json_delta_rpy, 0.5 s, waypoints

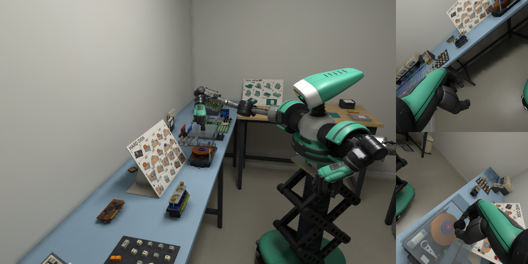R 541 -378 223, -1 0 -100, 26 96 0, 11, tips 15 29 124, 15 66 125, 6 45 62, -10 42 56, -22 42 51. L 330 403 224, -1 0 -100, -87 50 1, 21, tips 15 -22 125, 15 -72 126, 7 -43 74, -10 -40 66, -21 -39 60. Base. Camera 955 1002 762, -25 -90 -37, -96 27 -2

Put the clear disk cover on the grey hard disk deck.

{"right": {"position": {"x": -0.6, "y": -6.2, "z": -12.2}, "grip": 0.00, "thumb": {"thumb_x": 1.5, "thumb_y": 16.0, "thumb_z": -4.8}, "index": {"index_x": 2.4, "index_y": -15.8, "index_z": -4.9}, "middle": {"middle_x": 0.0, "middle_y": 0.0, "middle_z": -0.1}, "ring": {"ring_x": 0.4, "ring_y": -1.2, "ring_z": 1.3}, "little": {"little_x": 0.4, "little_y": 0.0, "little_z": -0.1}}, "left": {"position": {"x": -0.3, "y": 0.2, "z": 0.1}, "rotation": {"roll": 0.0, "pitch": -0.1, "yaw": 0.3}, "thumb": {"thumb_x": 0.1, "thumb_y": 0.3, "thumb_z": 0.0}, "index": {"index_x": -0.1, "index_y": 0.2, "index_z": 0.0}, "middle": {"middle_x": 0.0, "middle_y": 0.1, "middle_z": 0.0}, "ring": {"ring_x": 0.0, "ring_y": 0.0, "ring_z": 0.2}, "little": {"little_x": -0.1, "little_y": 0.4, "little_z": -0.3}}, "base": {"forward": 0.0, "left": -0.1, "turn_left": 0.0}}
